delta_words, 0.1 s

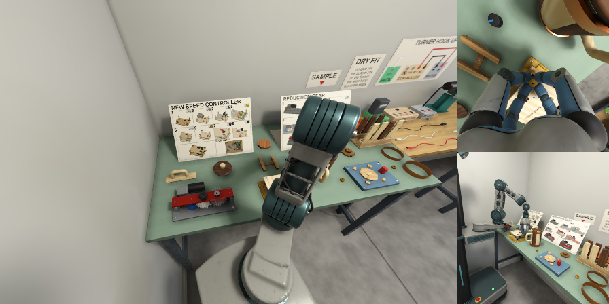R 305 620 478, 0 100 1, 6 1 -100, 15, tips 0 -16 157, 17 0 157, 0 18 157, -17 0 157. Base. Camera 699, 0 71 70, 100 0 0

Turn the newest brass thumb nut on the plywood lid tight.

R left 1 near 1 cw 1 close 14t500508496i489500495m500490495r511500495 B500500500
